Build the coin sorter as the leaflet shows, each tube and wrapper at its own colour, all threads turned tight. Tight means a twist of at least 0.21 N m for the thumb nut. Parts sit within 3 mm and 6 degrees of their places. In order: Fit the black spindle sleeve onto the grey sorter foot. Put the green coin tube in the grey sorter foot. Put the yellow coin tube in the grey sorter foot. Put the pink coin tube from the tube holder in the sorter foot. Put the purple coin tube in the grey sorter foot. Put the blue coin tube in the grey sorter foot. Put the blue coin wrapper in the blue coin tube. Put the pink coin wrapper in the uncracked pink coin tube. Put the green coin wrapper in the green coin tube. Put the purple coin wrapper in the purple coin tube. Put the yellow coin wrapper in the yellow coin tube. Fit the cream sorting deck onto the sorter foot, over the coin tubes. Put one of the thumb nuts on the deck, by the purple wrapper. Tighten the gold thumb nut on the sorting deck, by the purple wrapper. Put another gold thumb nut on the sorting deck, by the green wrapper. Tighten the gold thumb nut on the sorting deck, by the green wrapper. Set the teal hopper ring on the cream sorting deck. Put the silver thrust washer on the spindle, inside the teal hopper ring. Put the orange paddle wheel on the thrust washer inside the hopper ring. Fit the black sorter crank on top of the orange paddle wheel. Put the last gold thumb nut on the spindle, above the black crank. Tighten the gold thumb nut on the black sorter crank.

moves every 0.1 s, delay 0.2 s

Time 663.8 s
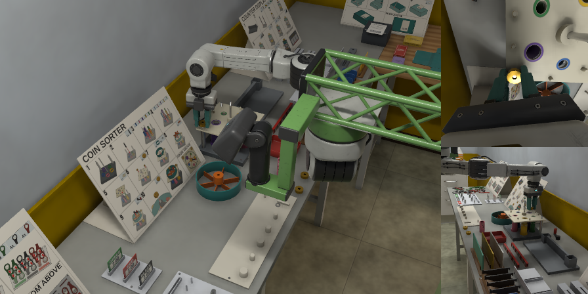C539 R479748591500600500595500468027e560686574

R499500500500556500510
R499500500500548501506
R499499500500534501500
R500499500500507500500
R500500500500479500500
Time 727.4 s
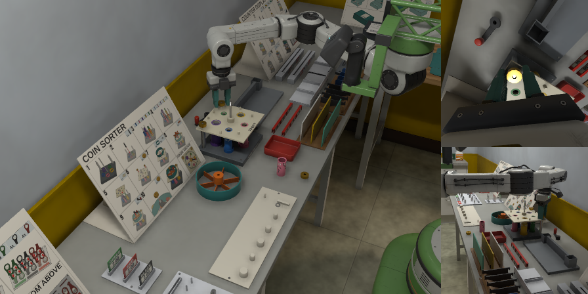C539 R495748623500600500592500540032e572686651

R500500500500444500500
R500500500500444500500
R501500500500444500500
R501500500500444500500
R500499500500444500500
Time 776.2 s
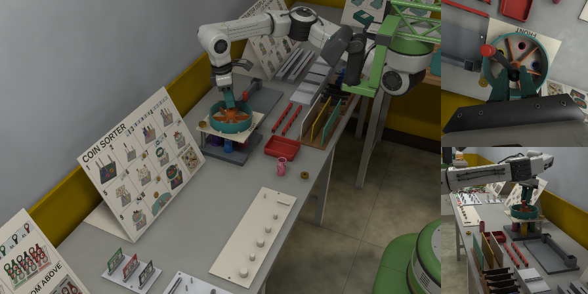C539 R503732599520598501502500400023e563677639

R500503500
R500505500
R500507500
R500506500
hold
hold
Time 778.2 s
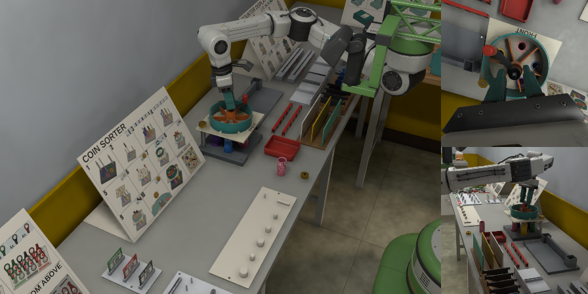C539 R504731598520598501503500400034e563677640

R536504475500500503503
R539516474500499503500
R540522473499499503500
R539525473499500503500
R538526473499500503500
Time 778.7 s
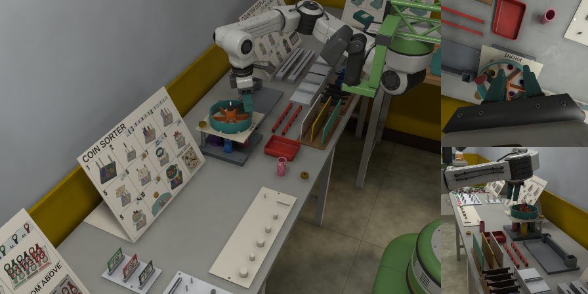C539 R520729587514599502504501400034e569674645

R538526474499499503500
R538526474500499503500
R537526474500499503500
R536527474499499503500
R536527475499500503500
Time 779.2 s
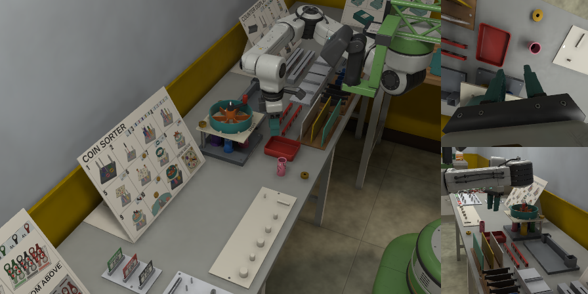C539 R540743573508600501505501400037e569680647

R534527476499500503503
R532528478500499503500
R528528481500499502500
R520524486499500502500
R511519492
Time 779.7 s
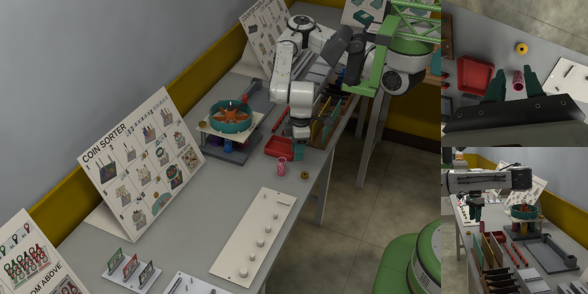C539 R559758559502600501506501400037e562686640

R505510497
R502503499
hold
hold
hold
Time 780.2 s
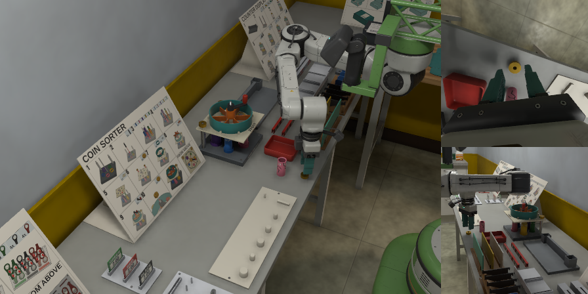C539 R565766555500600500506500400040e558691636

hold
R499503500500503500500
R499508500500506500500
R499514500500508500500
R499519500500509500500
R499518500500506500500
R500513500
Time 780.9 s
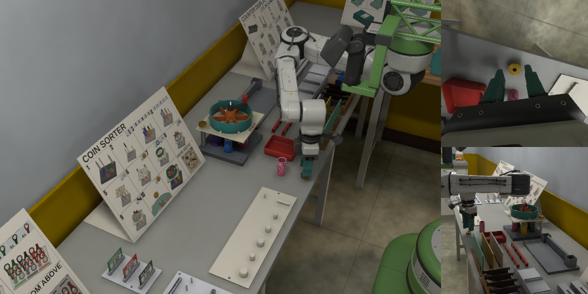C539 R565770555500600500498500400040e558694636

R500506500
hold
R501500500
R501500500500500500481
R500500500
hold
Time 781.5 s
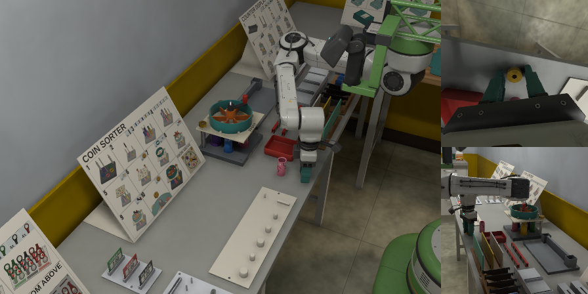C539 R564776555500600500493500400040e558698635

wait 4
R500500500500500500492
hold
hold
R500491500
R499480501
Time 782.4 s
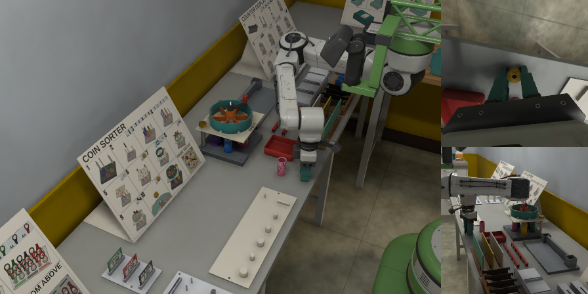C539 R564776555500600500493500400026e558698635

R493468504
R487461509500499500500
R480459514
R474463517500498500500
R468467520
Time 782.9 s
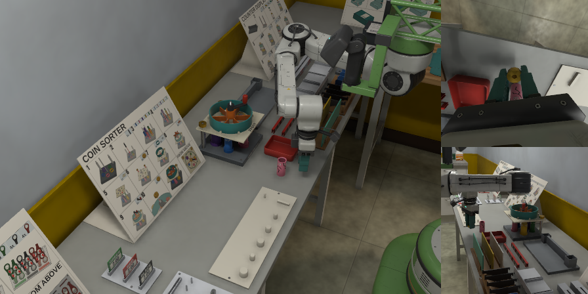C539 R561763557500600500493500400026e560689638

R465469522501498500500
R463471524500498500500
R461473525500498500500
R460474526500498500500
R459475526501497500500
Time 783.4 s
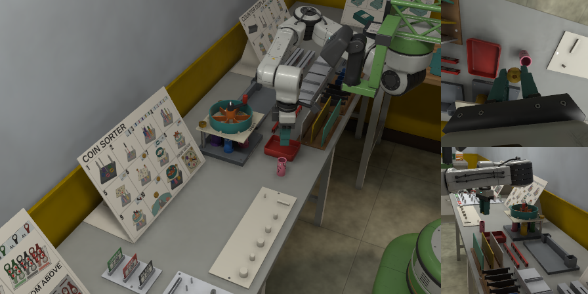C539 R544745568500600500497500400026e569679647

R459476527501497501500
R459476527500498501500
R459477527500498500500
R459479526501498500500
R460481525501498501500
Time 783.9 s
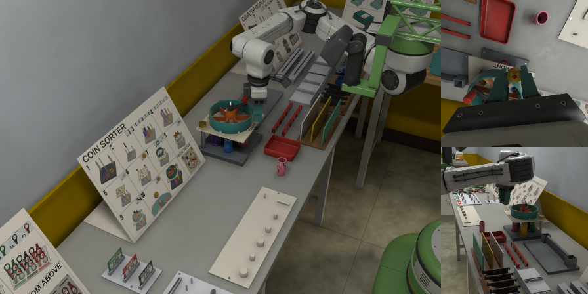C539 R522732583500600500501500400026e572674649

R463486524500498501500
R471495518500498501500
R481503511
R491505505
hold
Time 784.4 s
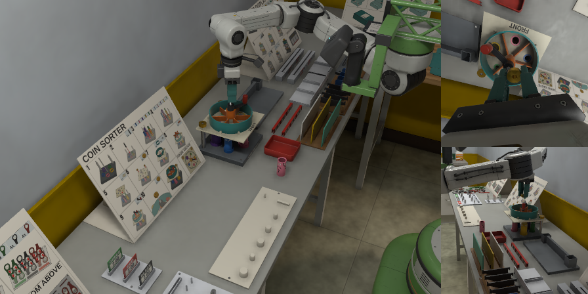C539 R503724596501600500505500400026e568673645

hold
hold
R504500502
R506501503
R506503504
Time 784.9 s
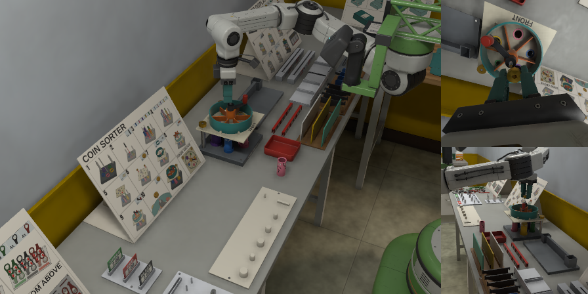C539 R500725597500600500506500400026e568673644

R505504503
hold
R501501500
hold
hold
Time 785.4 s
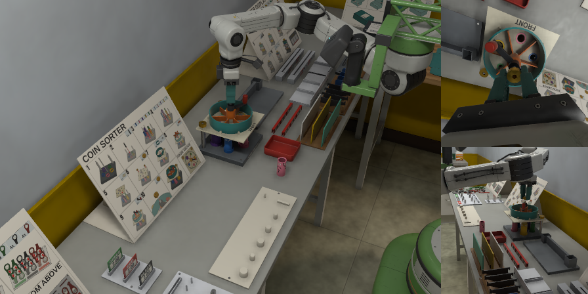C539 R503727598500600500506500400026e570674646

hold
R500501500
R500502500
R501504500
R501504500
R500504500
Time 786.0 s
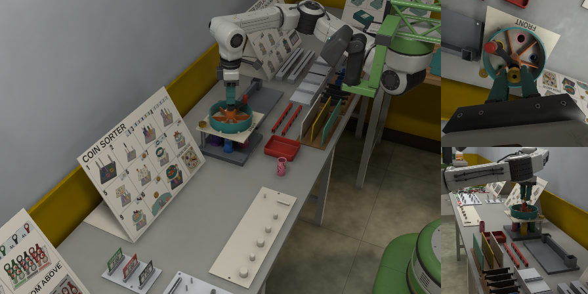C539 R503728598500600500506500400026e570675646

R500504500
R500504500
R500503500
R500502500
R500500500
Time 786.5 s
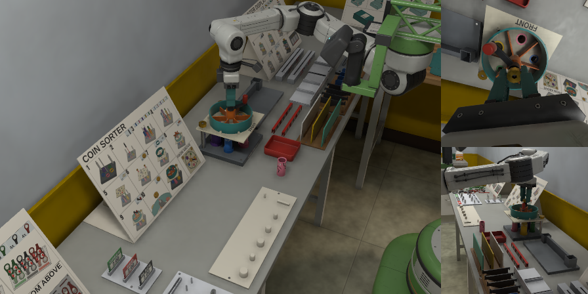C539 R503730599500600500506500400026e570676647

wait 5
R501500500500513500490
R501500500500528500500
R501500500500541500500
R501500499500550500500
R501500499500555500500
R501500499500556500500
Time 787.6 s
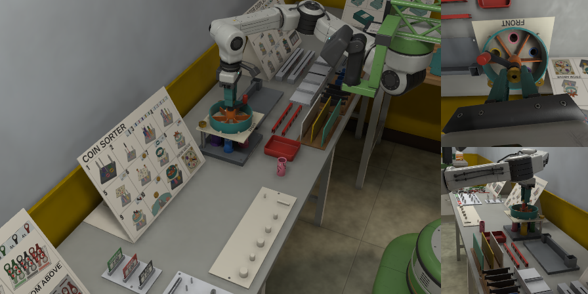C539 R503730599500600500460500408026e570675647

R501500499500556500500
R501500499500555500500
R500500499500555500500
R500500499499556500500
R500500499500556501500
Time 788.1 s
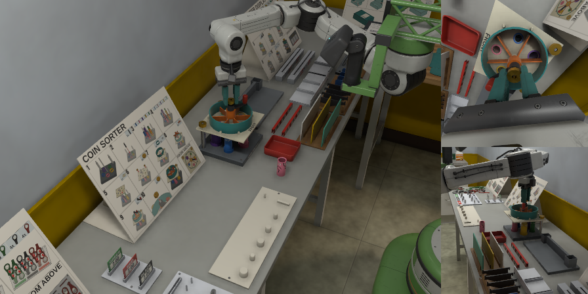C539 R503730599501600500401501487026e570671646

R500500499500556500500
R500500499500556500500
R500500499500556501500
R500500500500555501500
R500500500500555500500
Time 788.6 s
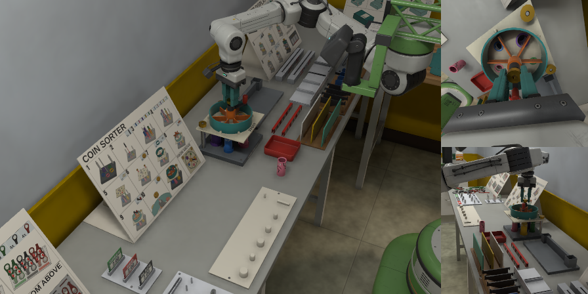C539 R503730599501600500431501572025e571667645

R500500500500556500500
R500500499500556500500
R500500499500556500500e500498499
R500500499500556500500
R500500500500556500500e500501500
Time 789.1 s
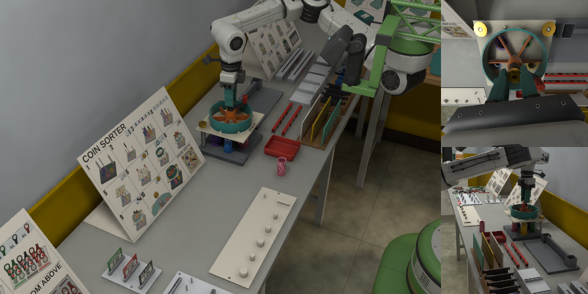C539 R503730599500600500537500593025e572662644

R500500500500556500500e499502500
R500500500500556500500
R500500499500556500500e499502500
R500500499500556500500
R500500499500554500510e500498499
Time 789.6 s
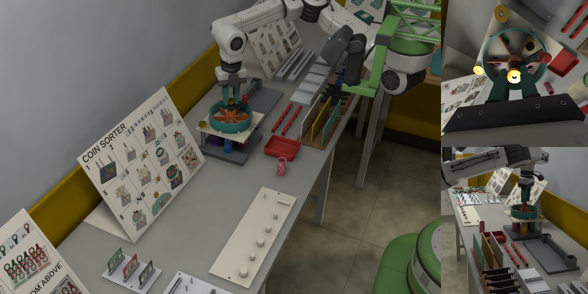C539 R503730599500600500599500515025e572662644

R500500500500545500507
R500500500500535500500
R500500500500520500500
R500500500
hold
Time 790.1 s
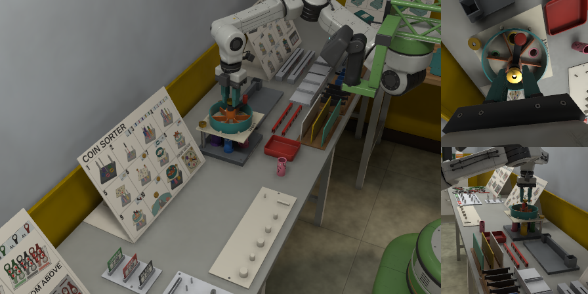C539 R503730599500600500581500441031e572660643

hold
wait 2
R500500500500487500500
R500500500500472500500
R500500500500458500500
R501499499500449500500
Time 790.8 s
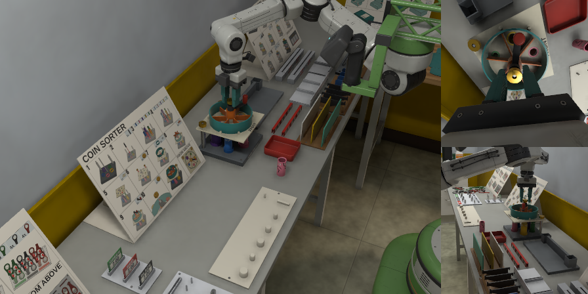C539 R503730599500600500582500443032e572661643

R500499500500445500500
R500499500500444500500
R500500500500444500500
R501500499500444500500
R501500500500444500500
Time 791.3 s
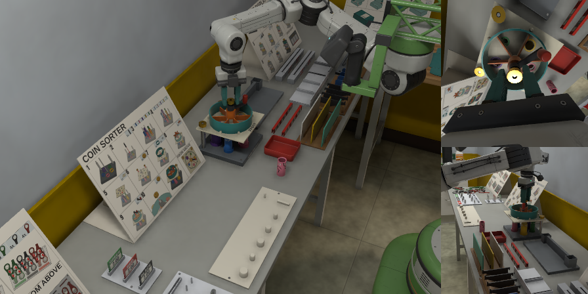C539 R503730599500600500595500530032e571665645

R500500500500444500500
R500500500500444500500
R500500500500444500500
R500499500500444500500
R500500500500444500500
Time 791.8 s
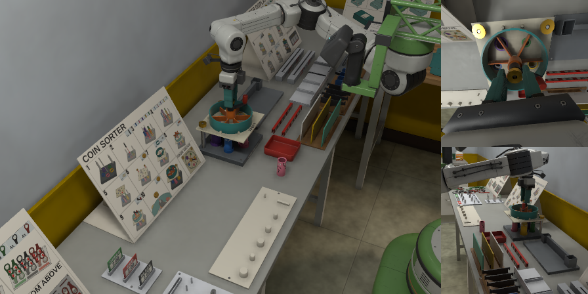C539 R503730598500600500522500598032e570670646

R500500500500443500500
R501499500500443500500
R501500500500444500500
R500500500500444500500
R500499500500444500500
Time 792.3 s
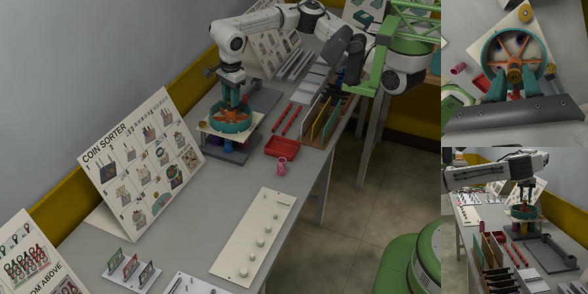C539 R503730599500600500426500568032e570674647

R500499499500444500500
R500500500500444500500
R500500500500444500500
R501500500500444500500
R501499500500444500500
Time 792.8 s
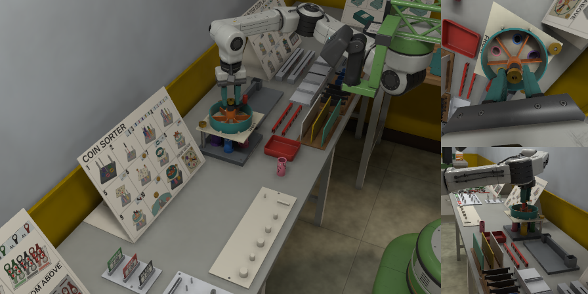C539 R503730598500600500404500470032e569677647

R500499500500444500500
R500500500501445500486
R500500500501453500500
R500500500500467500500
R500500500500494500500
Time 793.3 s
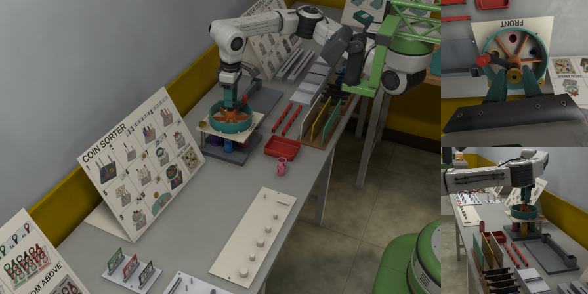C539 R503730599500600500477500403032e569679647

R500500500500520500500
R500500500500540500500
R500500500500551500500
R500500500500555500500
R500500500500556500500
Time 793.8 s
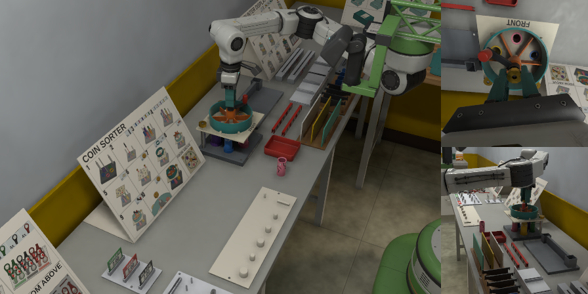C539 R503730599500600500474500404027e569679647

R500500500500557500500
R500500499500557500500
R500500500500556500500
R500500500500556500500
R500500500500556500500
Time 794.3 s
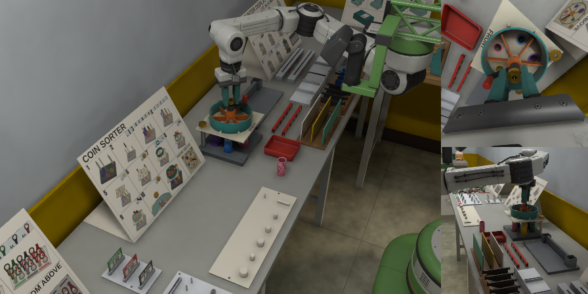C539 R503730599501600500403501474027e569677647

R500500499500556500500e501497500
R500500500500556500500
R500500500500556501500
R500500500500557501500
R500500499500557500500
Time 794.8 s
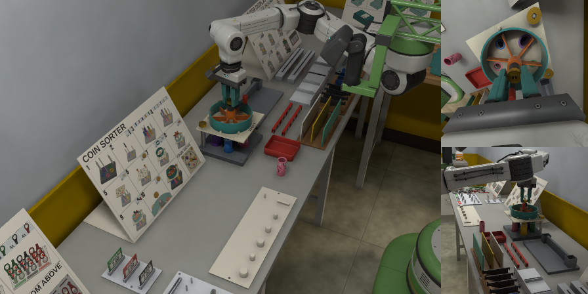C539 R503730599501600500429501570027e570674647

R500500499500556500500
R500500499500556500500
R500500500500556500500
R500500500500556500500
R500500500500556500500
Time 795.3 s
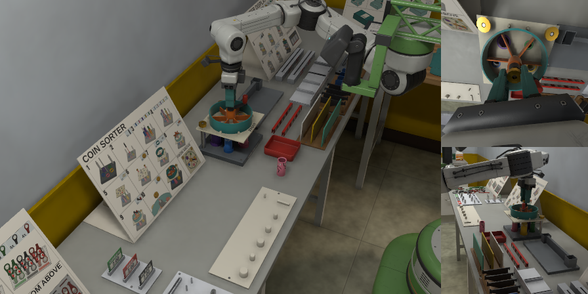C539 R503730599500600500526501597027e571670646

R500500500500556500500
R500500500500557500500
R500500500500557500500e500493497
R500500500500556500500
R500500500500554500510
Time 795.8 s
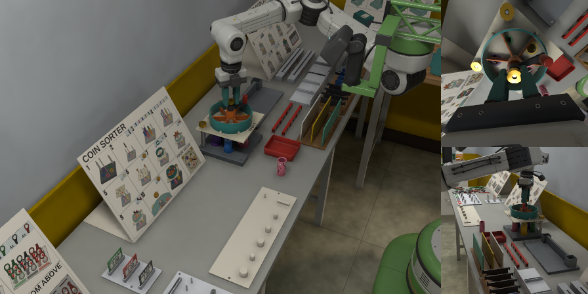C539 R503731599500600500596501526027e571665645

R500500500500546500505
R500500500500535500500
R500500500500520500500
hold
hold
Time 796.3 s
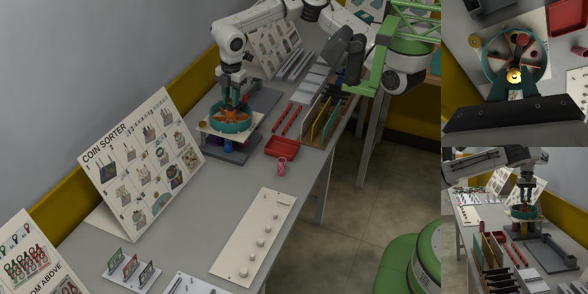C539 R503731599500600500581500442027e572661643

hold
hold
hold
R500499500500487500500
R500499499500472500500
R500500499500458500500
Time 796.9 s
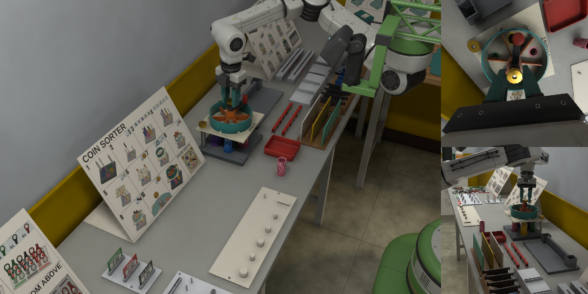C539 R503731599500600500579500439032e572661643

R501500500500449500500
R501500501500445500500
R500499500500444500500
R500500500500444500500
R500500500500444500500
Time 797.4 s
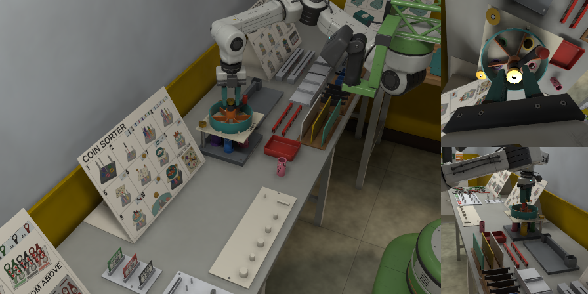C539 R503731599500600500598500520032e571665645

R500500500500444500500
R500499500500444500500
R500500500500444500500
R501500500500444500500
R501500499500444500500
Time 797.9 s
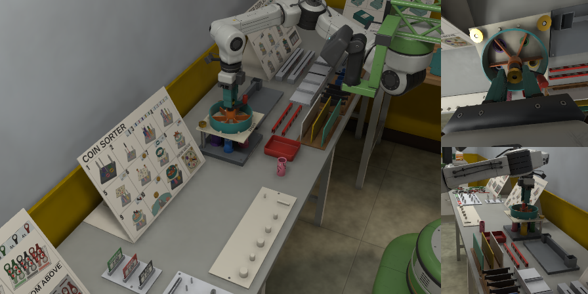C539 R503731599500600499532500595032e571670646

R500499500500444500500
R500499500500443500500
R500500500500443500500
R500500499500444500500
R500499500500444500500
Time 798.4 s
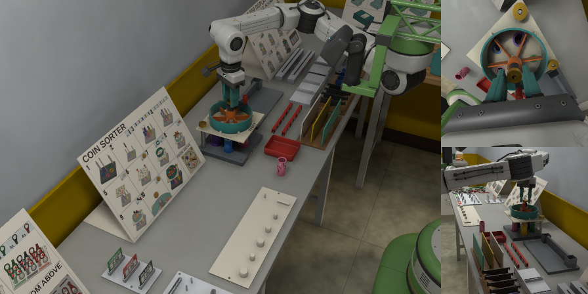C539 R503731599500600500434500575032e570674646

R501499500500444500500
R501500500500444500500
R500500500500444500500
R500500500500444500500
R500500500500444499500
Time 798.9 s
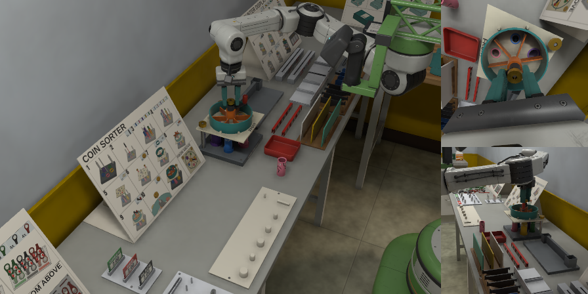C539 R503731598500600500402500480032e569677647

R500500500500444499500
R500499500500444500500
R500499500500445500486
R500500500500454500500
R500500500500467500500
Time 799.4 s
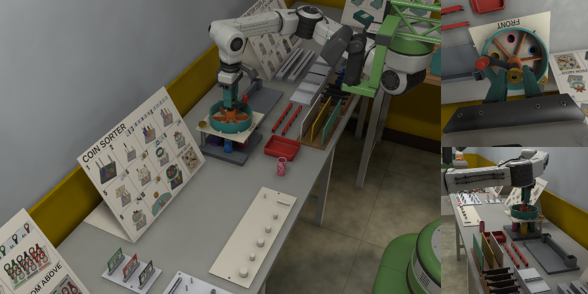C539 R503730599500600500467500406032e569679647

R501499500500493500500
R501499500500520500500
R501499500500540500500
R501499499500551500500
R501499499500556500500
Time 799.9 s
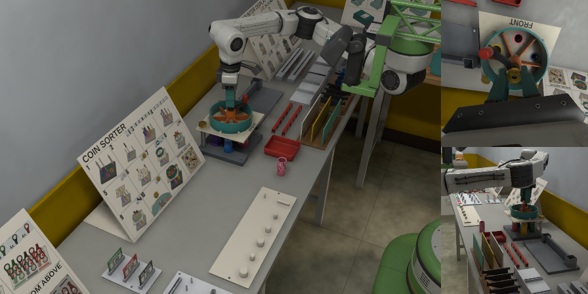C539 R503731599500600500483500401027e569680647

R501499499500557500500
R501499499500557500500
R501499499500557500500e500499500
R501499499500557500500
R500499499500557500500
